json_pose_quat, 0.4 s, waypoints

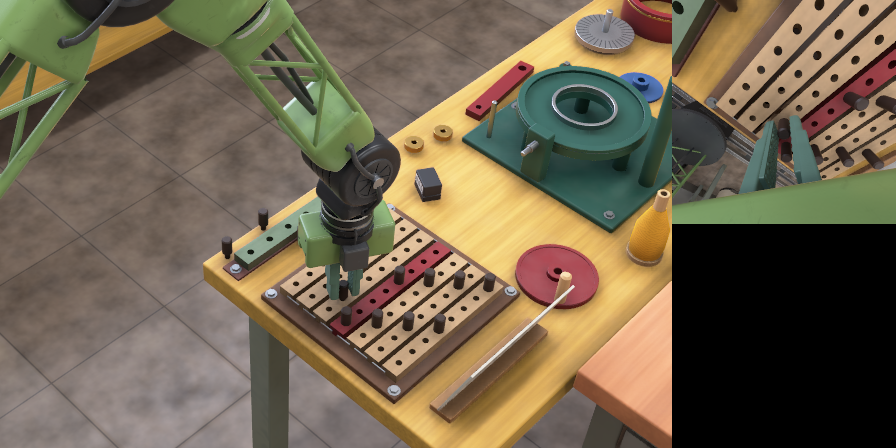R 806 -149 34, 0 0 -100, 87 -50 0, 17. Camera 75 -783 1134, 53 47 -71, 69 -72 4
{"arm": {"position": [0.806, -0.149, 0.034], "rotation": [0.001, 0.865, 0.501, 0.002], "gripper": 0.017}}

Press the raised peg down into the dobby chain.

{"arm": {"position": [0.806, -0.149, 0.040], "rotation": [0.000, 0.865, 0.501, 0.001], "gripper": 0.023}}
